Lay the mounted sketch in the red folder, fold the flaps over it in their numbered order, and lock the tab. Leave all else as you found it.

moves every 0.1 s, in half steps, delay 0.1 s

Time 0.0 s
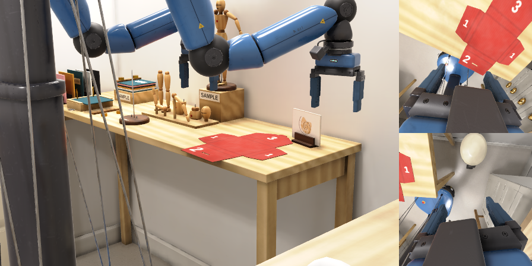C515 R582572578500600500583500444094e506536567 L499573661500600500583500444094e425532636

hold
B502499500
B507497500
B514495500
B521492500
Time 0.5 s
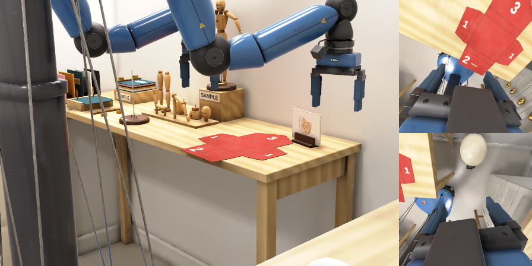C515 R583571579500600500583500444094e507536567 L500572662500600500583500444094e426532636

B527490500
B531488500
B533487500
B533487500
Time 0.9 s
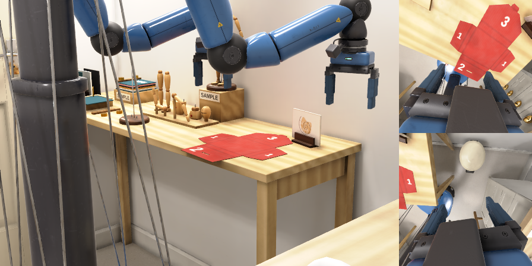C515 R594572587500600500583500444094e517537574 L511573669500600500583500444094e436532643

B533487500
B530488500
B527490500
B522492500
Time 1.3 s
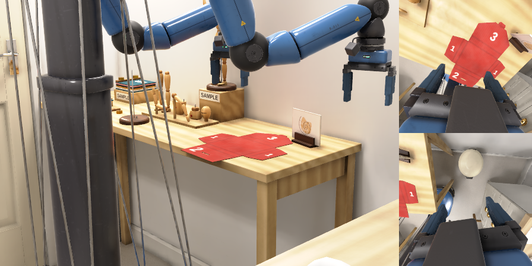C515 R607572596500600500583500444094e530536583 L524573678500600500583500444094e449532652

B516494500
B509496500
hold
hold
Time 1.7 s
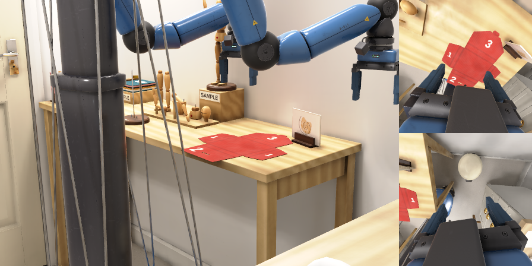C515 R613572600500600500583500444094e536536587 L530573682500600500583500444094e456532656

hold
hold
hold
R503502503
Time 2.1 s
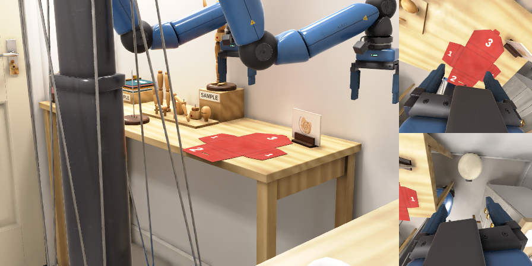C515 R611572599500600500583500444094e536536587 L529572681500600500583500444094e455532656

hold
hold
hold
R488508522516484499460 L493506498504504496500
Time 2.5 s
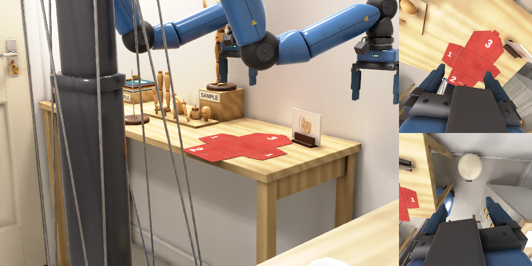C515 R612572599500600500583500444094e536536587 L529573682500600500583500444094e456532656

R480520546530468500460 L487514498507508493500
R475524556535464500460 L483518499510512490500
R477522557537464498500 L484518501512512489500
R475522556537464498500 L485520498512512489500
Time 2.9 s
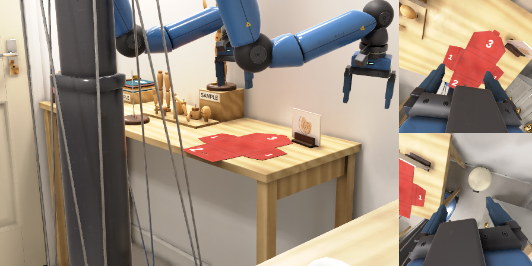C515 R608576609498598521593509464087e533538586 L527576682506600506579499438094e450535654

R474522554537462498464 L485520498510514490500
R475522553537462498500 L485520498510514490500
R474522554537464498500 L484520501512512489500
R474522554537464498500 L484522501512512489500
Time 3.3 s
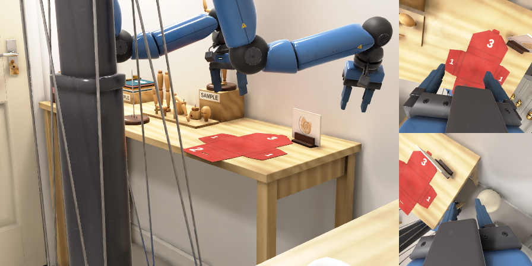C515 R603581621490588546599514496044e530538585 L523580681515598513572498430094e441538651

R474520551537462498500 L485522498512512489500
R476520550537462498500 L486520497512512489500
R474522549535464500500 L487518498510512490500
R473522547535464500500 L489518500509512492500
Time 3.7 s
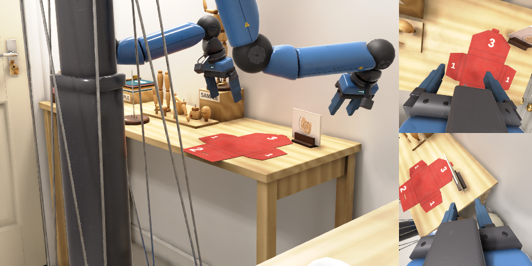C515 R597586633475573563596509528044e532538586 L520585681524595520565499424094e431540647

R471522546534466498500 L490516498509510492500
R477522540524476499500 L492512500507508493500
R480520532513486499500 L494508500504504496500
R488512517 L497504500501502499500
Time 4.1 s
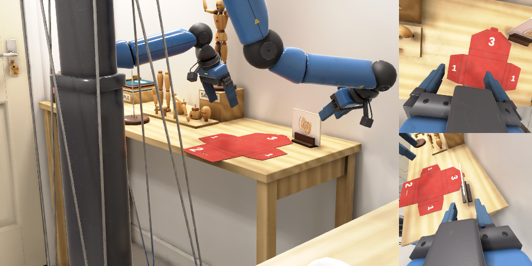C515 R592591643460559570587501549044e539536588 L518588681531592523559500420094e424541645

hold
R500500500
hold
R499502501
R494510511
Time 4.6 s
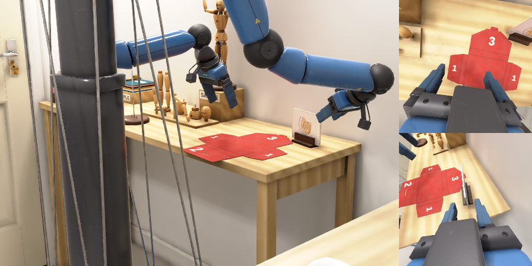C515 R591592644460558570587500550044e539535589 L518589681531592523559500419094e423541645

R486520524500502500500
R482526530
R480528532500502500488
R483522526
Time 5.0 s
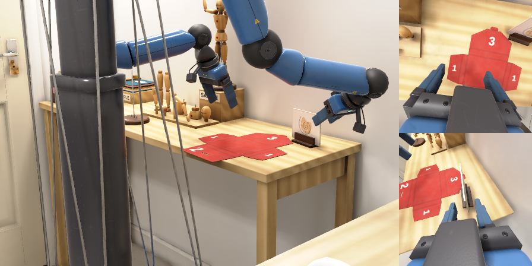C515 R588596648460558571587500549044e538536590 L518589681531592523559500419094e423541645

R488516517
R494508508
hold
hold
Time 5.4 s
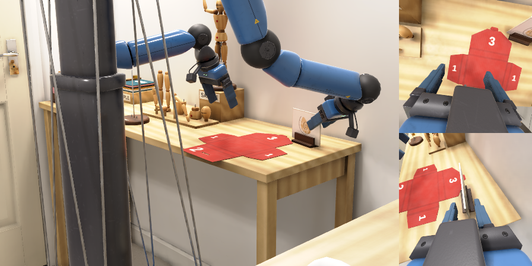C515 R586600653461558571587500549034e537536591 L518589681531592523559500419094e423541645

R500498500500502500468
hold
R500500500
hold
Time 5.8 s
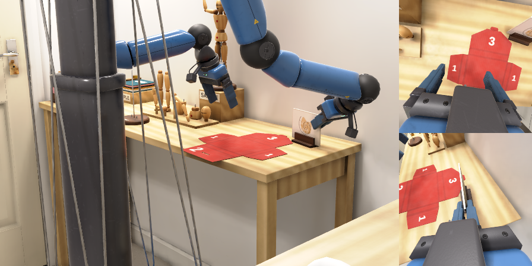C515 R586600653461558571588500548007e537536591 L518588681531592523559500419094e423541645

hold
hold
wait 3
R500492500
R500482500
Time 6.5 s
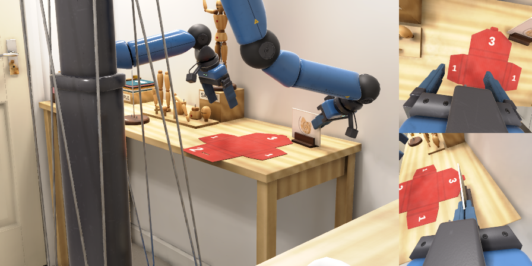C515 R586599653461558571588500548006e537536591 L518589681531592523559500419094e423541645

R500474500
R500466500
R499458499
R499456499
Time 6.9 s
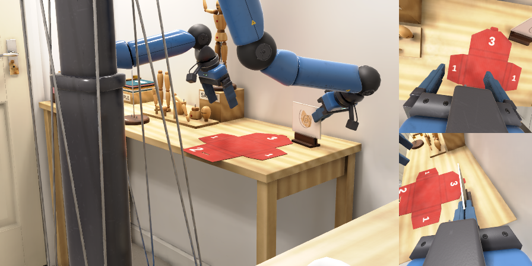C515 R586594653461559571588500548006e535537590 L518589681531592523559500419094e423541645

R500472500
hold
hold
R500500500
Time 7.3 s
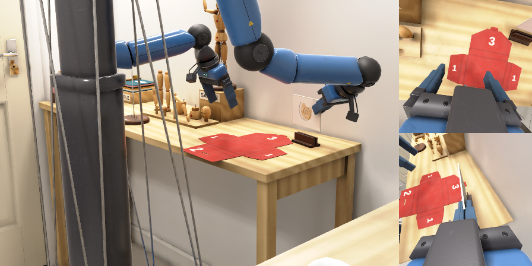C515 R586589653461558571588500548006e533537590 L518588681531592523559500419094e423541645

R496500501497500503500
R477506502484504515500
R456512503471508527500
R445514502465510533500
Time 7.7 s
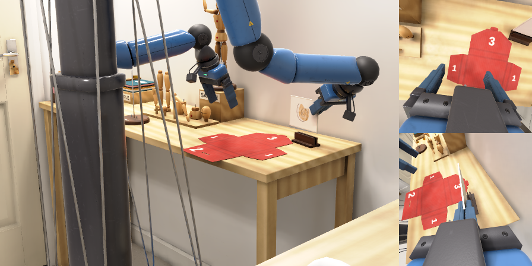C515 R583590653458561567588511546006e533537590 L518589681531592523559500419094e423541645

R443514504462510533500
R445514502462510533500
R445512502462510533500
R445510502463510534500
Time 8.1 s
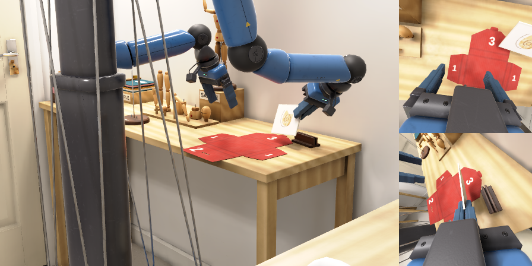C515 R570593654447566553585544531006e530538592 L518589681531592523559500419094e423541645

R443510504463510534500
R443508504463510534500
R443506504462510533500
R443504504461510534500
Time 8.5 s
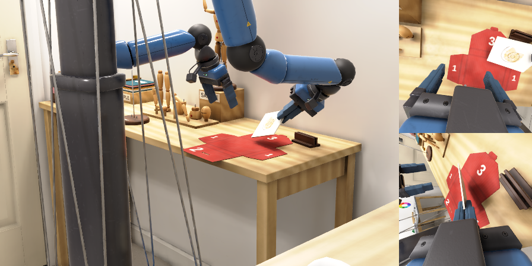C515 R558595655433563539571570508006e529538594 L518589681531592523559500419094e423541645

R443502504462512533500
R443502504462514533500
R442504505462514533500
R449510504465510533500
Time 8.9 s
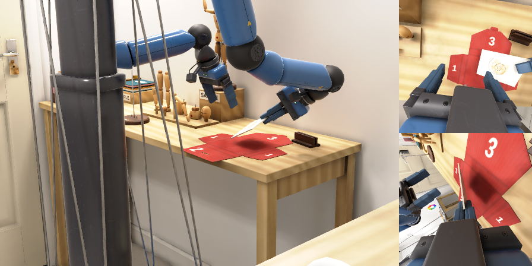C515 R545596656421555528550584479006e528538597 L518589681531592523559500419094e423541645

R459518503468508533500
R474526502475506523500
R489528502487502512500
R497516500
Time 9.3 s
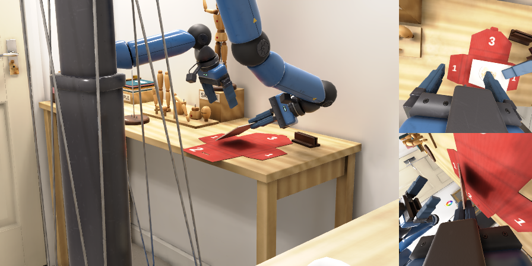C515 R537601657412543522531586459006e532536601 L518588681531592523559500419094e423541645

hold
hold
hold
R500500500500500500510
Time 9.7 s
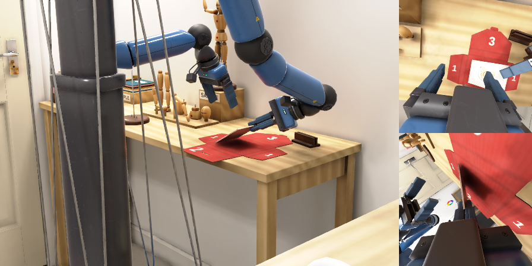C515 R537602656412542522531585458006e534535603 L518588681531592523559500419094e423541645

hold
hold
hold
hold
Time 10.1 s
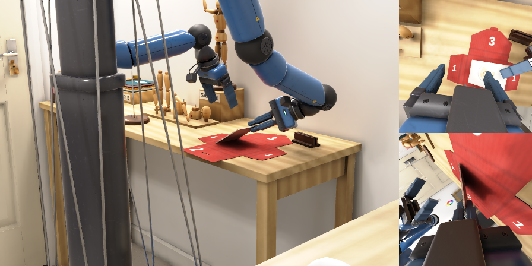C515 R537602657412542522531585458016e534535603 L518589681531592523559500419094e423541645

hold
R500500500500500500514 L499500499500500500460
R500500500 L500500500500500500460
L500500500500500500460
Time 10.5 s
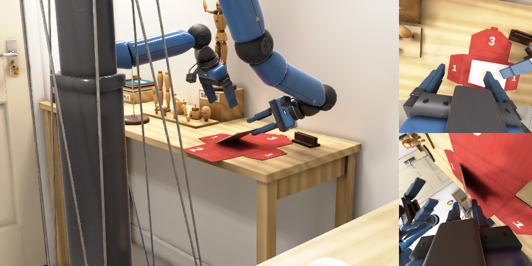C515 R537602657412542522531585458030e535535603 L518589681531592523559500419094e423541645

hold
hold
L500498500501500499460
L500498500501500499460
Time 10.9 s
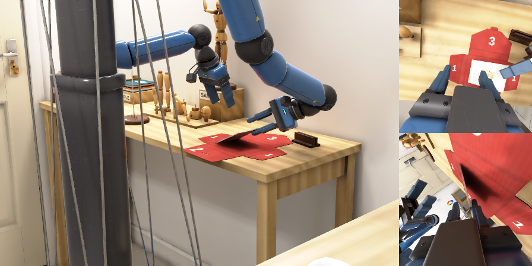C515 R537602657412542522531585458030e535535603 L518589681531592523559500419054e423541645

L500500500500500500460
L500500500500500500460
hold
hold
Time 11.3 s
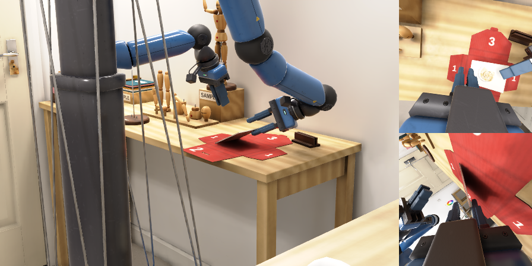C515 R537602657412542522531585458030e535535603 L518589681531592524559500419004e423541645

hold
R500500500500500500512
R501502499
R502506496500500500520
R504510493
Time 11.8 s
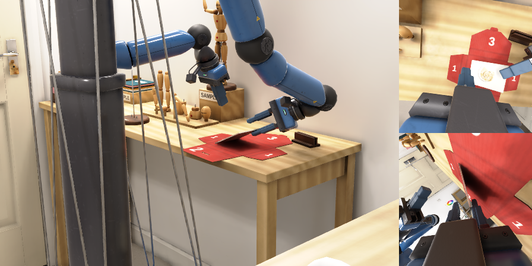C515 R537603656412542522530585458034e535535603 L518589681532592524559500419000e423541645

R506514492
R507516490
R506518492
R504516493
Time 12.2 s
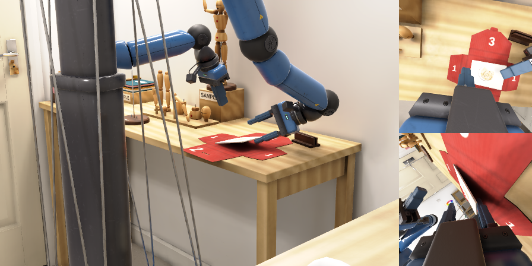C515 R538606654412542522530586458050e538533604 L518589681532592524559500419000e423541645

R506510492
R512506483
R521502472 L497500500499500501500
R528498463 L491506505498500504500
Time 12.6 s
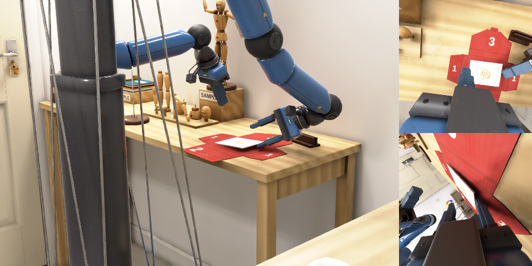C515 R540608651412542522530586458050e541532605 L518589681531592523559500419000e423541645

R531496460499502499500 L485514511498500507500
R521492472496504490500 L484516509498500510500
R510488488492504480500 L484512509498500510500
R502484493491506478500 L483510511500500508500
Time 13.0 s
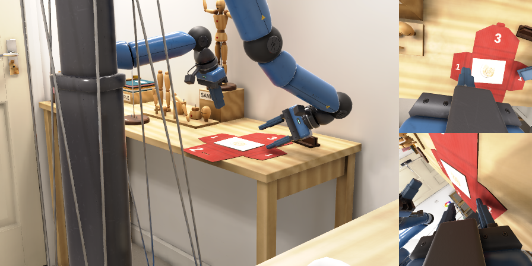C515 R546607645415547523534583456050e540534600 L515591683526594522559503419000e424541645

R502484496491506478460 L481514509500500508500
R496486501487508471460 L478518512497502511500
R485486511483512461460 L472526520497502517500
R475490518483514456500 L467534523496500520500
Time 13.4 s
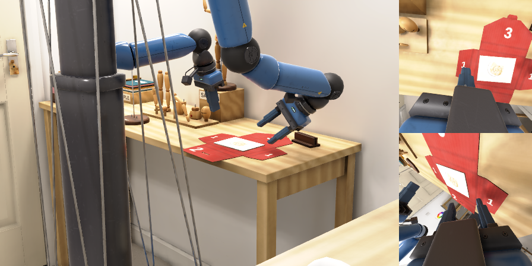C515 R546604644428566522547569446049e525539593 L511595686518596520558506419000e425541646

R472496520483516453460 L467536520496500523500
R471504522482516451472 L470540517496500523500
R471512522480516453500 L475544515498502521500
R475522518480516453500 L483544511496502520500
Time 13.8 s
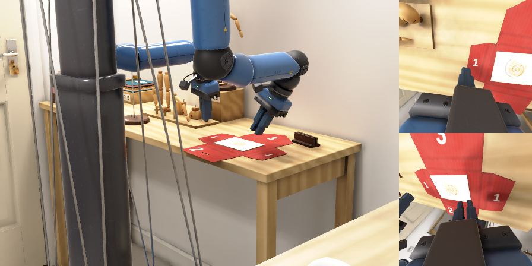C515 R539604649460590516561540431010e508541584 L504604690502598518556514418000e429541648

R481532512481516450500 L488540505496500520500
R490538507483514456500 L494532503498500515500
R499538501486512464500 L497524500498500510500
R501528499491508476500 L499516499500500506500
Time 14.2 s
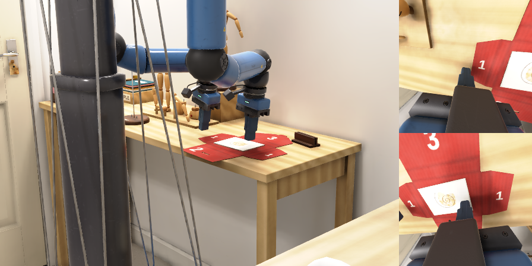C515 R536611651495600505561507421000e504541577 L501612691490598516553519417000e435540651

hold
hold
R500500500500500500500
hold
hold
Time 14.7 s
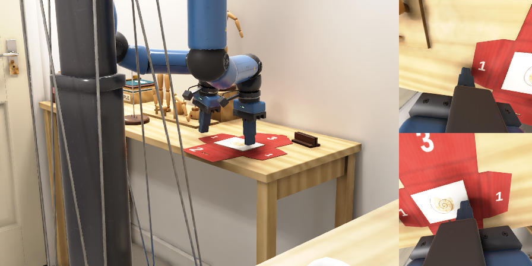C515 R536614651502600502559500419000e505541577 L501614691488598516553520417000e437539651

R501508501 L500510500497500500500
R501518501 L500518500
R501518501 L500516500
R500512500499500501500 L501512499
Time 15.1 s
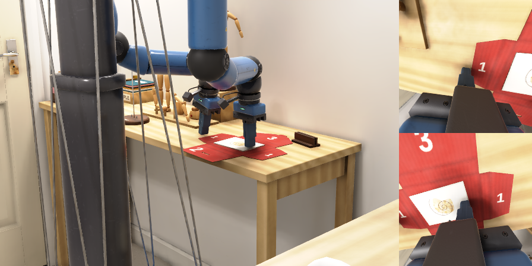C515 R536616651502600502559500419000e505541578 L501616691488598515553519417000e437539652

L502508496
L506504495
hold
R500508500 L504502496
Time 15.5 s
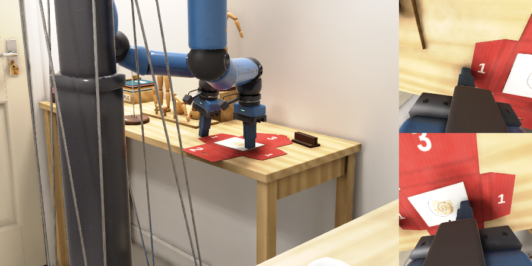C515 R536616651502600501559500419000e505541579 L501617691488598515553520418000e438539652

L504498496
L504492496500502500500
L503486497500502497500
L504486496502502493500
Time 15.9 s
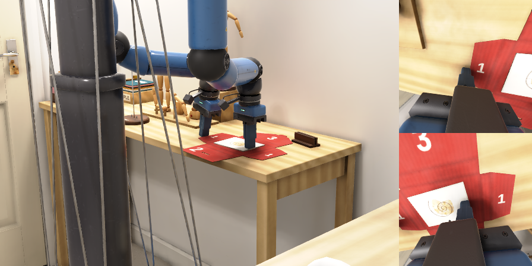C515 R536616651502600501559500419000e505541579 L502616690488598516553520417000e438539652

L504486496508502485500
L506484495512502475500
L509480492514500471500
L509478489515496472500
